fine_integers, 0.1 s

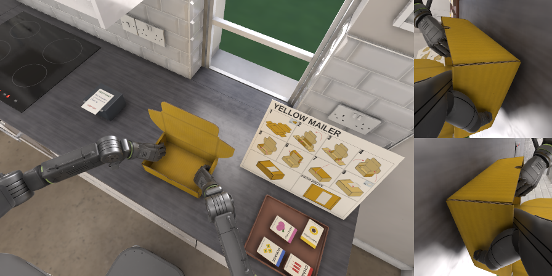R 550 -114 41, 68 -10 -73, 8 100 -5, 5, tips 10 30 104, 17 47 104, 4 48 104, -10 48 102, -23 48 92. L 555 109 41, 68 9 -72, -7 100 6, 5, tips 10 -31 103, 17 -48 104, 4 -48 105, -10 -49 102, -23 -49 91. Base. Camera 263 -199 844, 47 17 -87, 43 -90 5
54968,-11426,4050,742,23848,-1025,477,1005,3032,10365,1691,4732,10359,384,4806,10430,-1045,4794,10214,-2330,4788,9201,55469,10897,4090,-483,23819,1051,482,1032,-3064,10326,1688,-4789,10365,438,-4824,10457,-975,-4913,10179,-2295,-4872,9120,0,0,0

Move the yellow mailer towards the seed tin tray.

55076,-12934,3970,745,23841,-1025,23,1243,5033,9559,1680,3943,10010,325,4380,10217,-1021,4513,10116,-2337,4812,9184,55587,9194,4007,-474,23850,1064,59,1150,-4866,9602,1670,-4208,10148,435,-4138,10142,-1027,-4725,10107,-2293,-4867,9117,1,4,-3
